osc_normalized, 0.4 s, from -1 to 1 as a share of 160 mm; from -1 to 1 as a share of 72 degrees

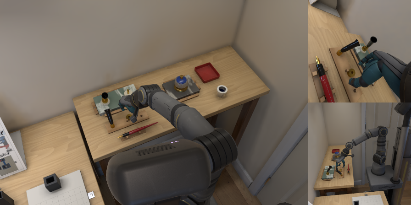R 434 69 42, 0 -1 -100, 90 43 0, 31, tips 12 9 104, 13 70 105, 5 37 62. Base. Camera -182 220 941, 55 -23 -80, -41 -91 -2

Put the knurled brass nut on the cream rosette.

[0.005, -0.003, -0.119, 0.000, 0.000, 0.000, 0.41, 0.003, 0.029, 0.000, 0.003, -0.033, 0.000, 0.000, 0.000, -0.009, 0.000, 0.000, 0.000]
